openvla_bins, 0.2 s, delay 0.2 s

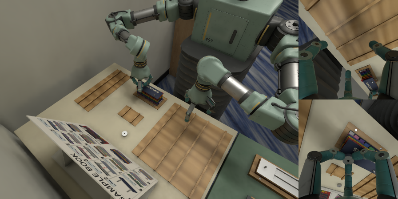R -43 -66 892, -1 64 77, 82 44 -36, 20, tips 0 -17 131, 15 9 131, -16 10 131. L 200 45 750, -1 63 77, -62 61 -50, 110, tips 0 63 147, 55 -31 147, -55 -32 147. Base. Camera 708, 1 -64 -77

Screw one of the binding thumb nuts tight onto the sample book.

128 128 128 128 170 177 9 128 128 128 128 128 128 128 128 128 128 128 128 128 128 128 199 128 128 128 128 128 128 128 128 128 128 128 128
